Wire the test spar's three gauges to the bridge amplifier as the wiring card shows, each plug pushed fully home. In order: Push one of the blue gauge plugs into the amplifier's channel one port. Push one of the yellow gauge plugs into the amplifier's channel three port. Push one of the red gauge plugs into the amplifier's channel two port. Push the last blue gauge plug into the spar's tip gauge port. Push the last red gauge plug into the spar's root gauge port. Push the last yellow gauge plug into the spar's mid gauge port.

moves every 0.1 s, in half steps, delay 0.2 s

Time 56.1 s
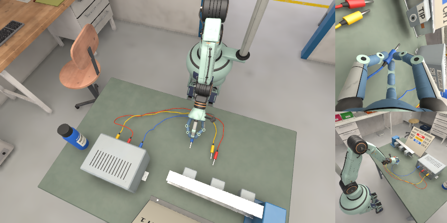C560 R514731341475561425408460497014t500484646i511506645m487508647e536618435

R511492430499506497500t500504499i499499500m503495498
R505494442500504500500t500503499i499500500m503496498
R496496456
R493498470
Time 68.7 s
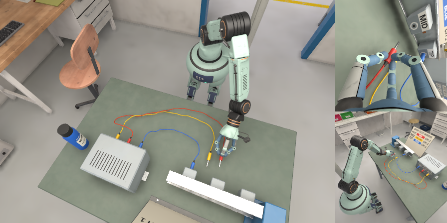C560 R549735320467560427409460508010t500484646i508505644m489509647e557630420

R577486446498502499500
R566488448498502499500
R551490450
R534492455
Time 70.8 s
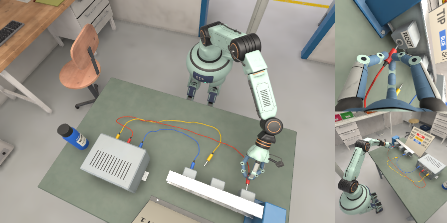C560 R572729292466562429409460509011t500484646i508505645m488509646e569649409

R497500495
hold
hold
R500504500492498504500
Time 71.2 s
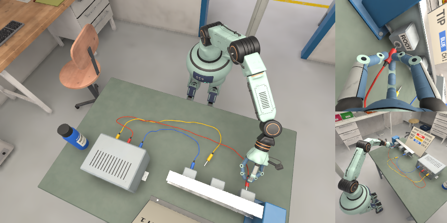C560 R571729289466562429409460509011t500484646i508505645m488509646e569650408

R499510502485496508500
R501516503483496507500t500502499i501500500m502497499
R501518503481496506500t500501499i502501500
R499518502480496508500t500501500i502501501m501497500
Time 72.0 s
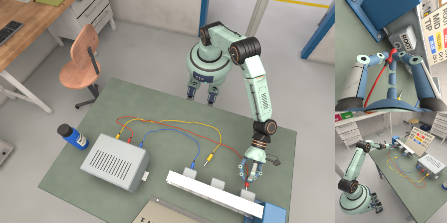C560 R571731289466543417411456513012t500485646i510506645m490511646e570651407

Ri499500500
Rt500502499i497499498m498495500
R498508499t500505497i491496495m502492498
Rt500509495i486493492m507489495
Rt500512494i484491490m510487492
R498506499t500513493i482490488m511486491
R499502497i481490488m512486491
R497498495t500514493
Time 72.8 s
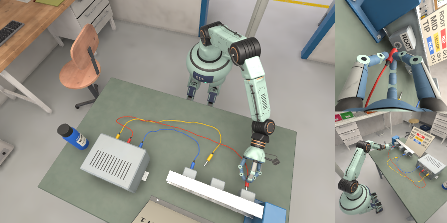C560 R571732290467541415412455513010t500485646i510506645m492510645e570652407

R496500492m512486491
R494502487
R491502478
R486504468i484492490
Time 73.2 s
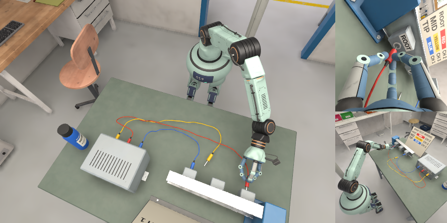C560 R571731289467542415412455512009t500485646i508505644m491509645e570652407

R482506465
R481508462t500514493i486491491m515488490
R480508458
R480510459
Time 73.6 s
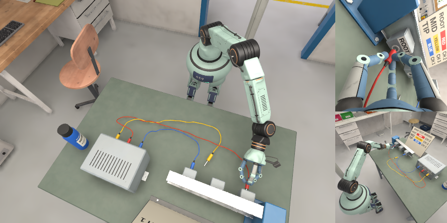C560 R571731286467542415412455512008t500485646i508505644m491508645e569654406

R486512474t500513494i488492492m515489491
R493508496t500509496i491494494m511492494
R496506501t500503499i496498498m503497498
R499506504t500501500i499500500m500499500
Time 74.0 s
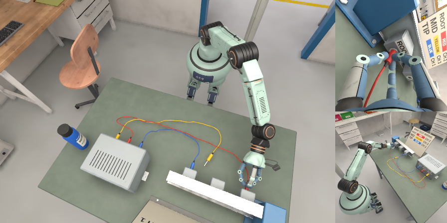C560 R569731283467542415412455512009t500485645i508505644m491508644e569656405

R499504504
R497504503
hold
hold
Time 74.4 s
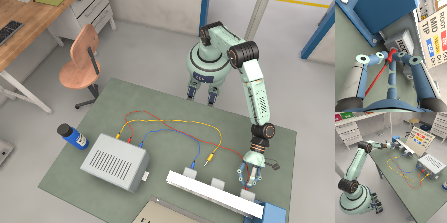C560 R569731284467542415412455513011t500483646i509506645m490509645e569655406

R498502499t500498498i501501498m497500499
R498500499
R499498502t500498499m496500499
R501496504m498500501
R501496503m499501501
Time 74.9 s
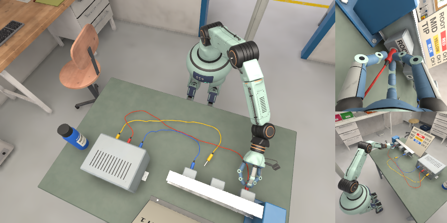C560 R569731284467542416412455512014t500481645i510506644m489509644e569655406

Ri500500501
Rm501500500
hold
R501498503t500496501i507504501m495502501
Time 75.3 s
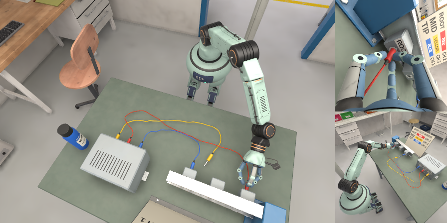C560 R569730284466542416412455512017t500480645i510507644m487510645e569654406

R503484511t500495501i509505501m493503501
R501468522i509505502m493502501
R493454540503506497500i506503502m495501501
R478452558508510496500i504502501
R456464569510514495500
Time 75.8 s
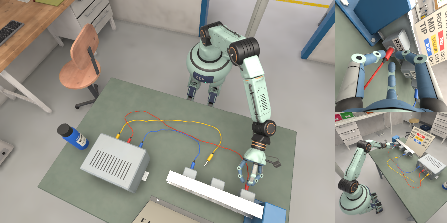C560 R570727287467542416412455512028t500476646i518511645m482512646e568650408

R435482575510516495500
R423504573513518494500
R420520570513520494500
R426536564513520494500
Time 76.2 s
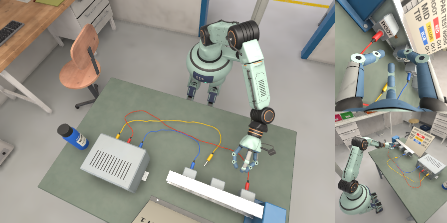C560 R561719301461548421412457518033t500475646i521512646m479512647e564636416

R435548554513518494500
R450554542509514497500
R465554530505510497500
R477546520
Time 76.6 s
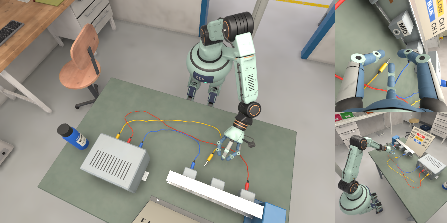C560 R545726316453557432412459526033t500475646i521513646m479512647e558630420

R485532512503502499500
R494518506
hold
R500502500
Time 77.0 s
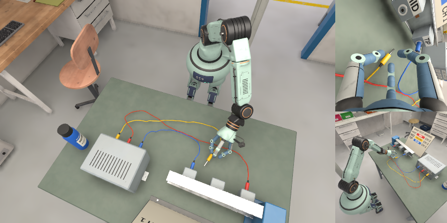C560 R539736321451559435413460529033t500475646i521513646m479512647e557633417

hold
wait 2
R493510502500502500500
R486520504500504500500
R484528503500504500500
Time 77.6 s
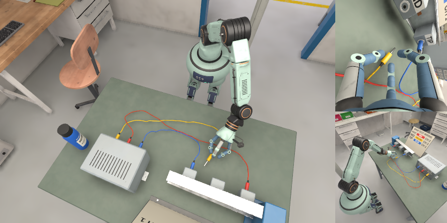C560 R539737321451559436413460529033t500475646i521513646m479512647e557633417

R485530501t500505500i496497500m504497500
R489526503t500510500i491495500
R495518503m504497500
R497510501t500504500i496498500m505498500
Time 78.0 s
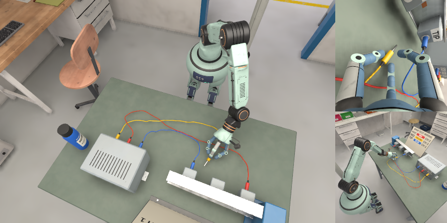C560 R536742322450559437414460531032t500476646i521512646m479512647e556636415

Rt500502500i497498500m505498500
R501504498i497498499m502498499
R501504498t500503499i496498498m502498498
R500506500t500504499i496498498m503497498
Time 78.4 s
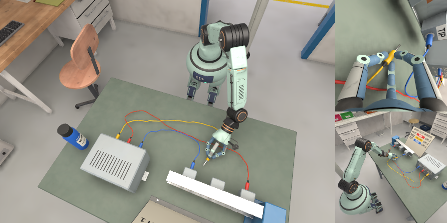C560 R535744322450559437414460531017t500484646i514508647m485509647e556638413

Rt500503499
R498506499m503496498
R498506499t500502499i498499499m503495498
Rt500502499i498499499m503494498
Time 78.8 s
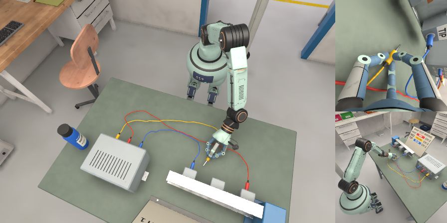C560 R535745322450559437414460531012t500486646i509506645m486510646e556638413

Rt500503499i498498499m504493498
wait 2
R498492499i499500500
R500476500500498500500
R506454494500490500500t500503499m503494498
R513442485502480501500t500502499i502501501m502496498
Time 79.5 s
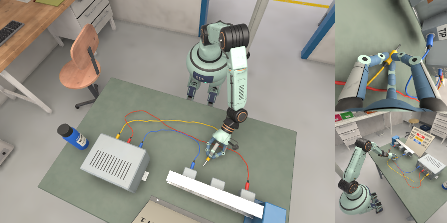C560 R535744322450559437414460531010t500486646i508504644m486510646e556638413

R526446473502474501500
R534460461500472500500m502496498
R534472455500474500500
R525480456500480500500
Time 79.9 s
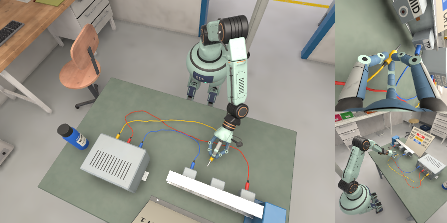C560 R539733317460559430410459517012t500485646i509505645m486509646e554631419

R512488464501488498500
R501496473501492498500
R497498484500496500500
hold
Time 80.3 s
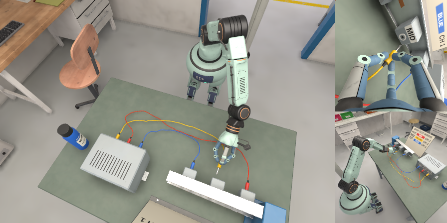C560 R544729309469560426409460506012t500485646i509505645m486509646e554632418

hold
R500500500
hold
hold
hold
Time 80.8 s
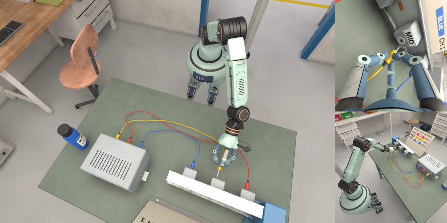C560 R544729307470560426408460504012t500485646i509505645m486509646e553633417

hold
R501500496503496499500
R501500492503492499500
R499498489503492499500
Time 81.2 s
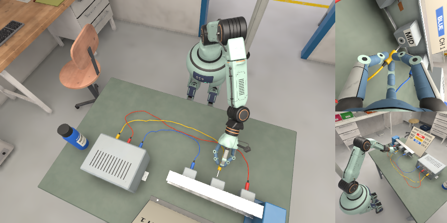C560 R544729307470560426408460504012t500485646i509505645m486509646e553633417

R497498489503494499500
R497500489
R496502488
R496500486
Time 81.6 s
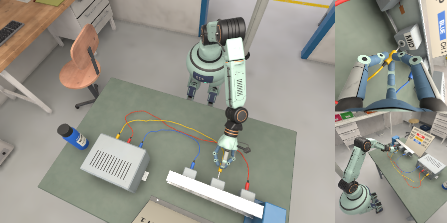C560 R544729305475562426408461499012t500485646i509505645m486509646e552633417

R494500485
R494500485
R496498488
R496498492
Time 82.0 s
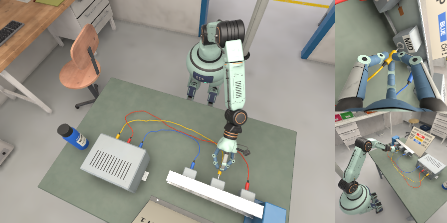C560 R543729302475562426408461498012t500485646i509505645m486509646e551635415

R499500497
hold
hold
R499506502492502504500
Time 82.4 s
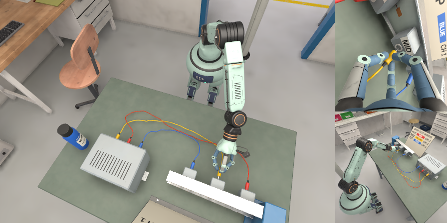C560 R542729300475562426408461498012t500485646i509505645m485509646e551636415

R499510504485504506500
R501514503481504506500m502497499
R502514501480504508500i501501501m501498500
R502516501480506508500t500502499i502501501
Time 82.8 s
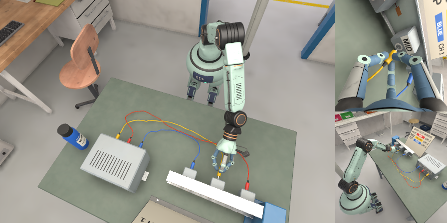C560 R542730300473558423409459502012t500485646i509505645m486509646e552637414

R502516501481506506500m499497500
R500514500
R498512499497500501500t500500501i500501500
Rt500499501
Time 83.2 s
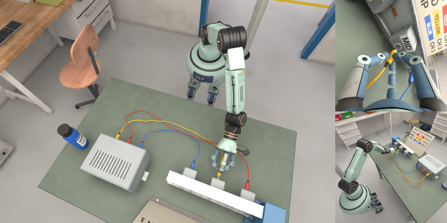C560 R542731301467544416411455511012t500487645i510506646m487511646e554640412

hold
Rt500501500i498499499m499494500
R498508499t500505498i492496496m504490497
R500506500t500510495i486492491m510488493
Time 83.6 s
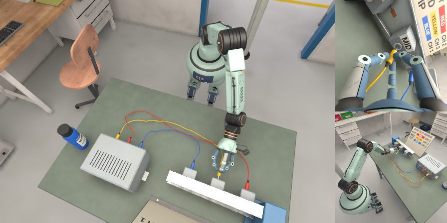C560 R542732301467542415412455512013t500486646i511507646m488511646e554641411

R500506500t500512493i483491489m513487491
R500504500t500512494i484491490m512488492
R501502498
R499502496t500512494i484491490m513487491
R499502491
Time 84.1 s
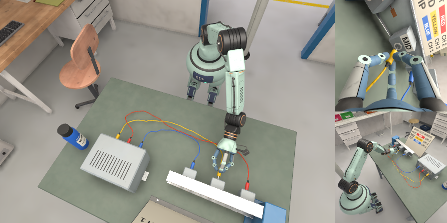C560 R542732300467542415412455512011t500487646i510506645m488510646e554641411

R496502486
R491504478
R486506468
R484506461t500513493i487491491m517490490
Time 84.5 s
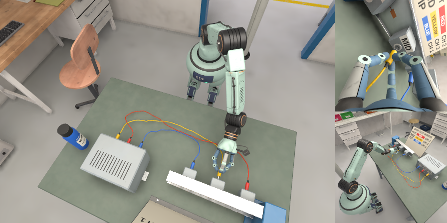C560 R542731300467542415412455512010t500487646i509506644m487509646e554641411

R480508451t500514492i486490490m519490489
R482512454t500516491i484489489m521488487
R482512460
R487512470t500515493
